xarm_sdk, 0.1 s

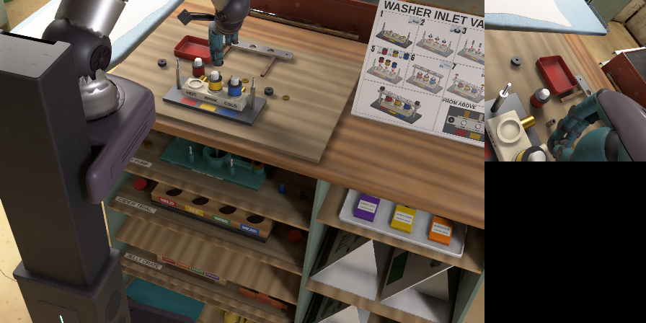R 516 -97 1020, 0 0 -100, 89 45 0, 2, tips 14 39 124, 23 56 125, 6 56 125, -10 43 56, -22 42 51. Base. Camera -692 -507 1856, 70 20 -68, 29 -96 3
arm.set_servo_cartesian([516.1, -96.7, 1019.8, 179.8, 0.1, 117.0])
arm.set_gripper_position(19)
arm.move_thumb(14.3, 38.8, 123.9)
arm.move_index(23.4, 56.1, 125.2)
arm.move_middle(5.6, 55.8, 125.1)
arm.move_ring(-10.0, 43.5, 55.7)
arm.move_little(-21.7, 41.8, 50.7)
base.move(0.0, 0.0, 0.0)

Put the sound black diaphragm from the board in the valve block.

arm.set_servo_cartesian([506.8, -65.0, 1010.2, 179.9, -0.1, 117.1])
arm.set_gripper_position(0)
arm.move_thumb(14.9, 51.9, 119.0)
arm.move_index(21.7, 48.3, 122.3)
arm.move_middle(5.5, 49.9, 122.6)
arm.move_ring(-10.1, 43.7, 55.5)
arm.move_little(-21.3, 41.8, 50.7)
base.move(-0.1, 0.0, 0.0)
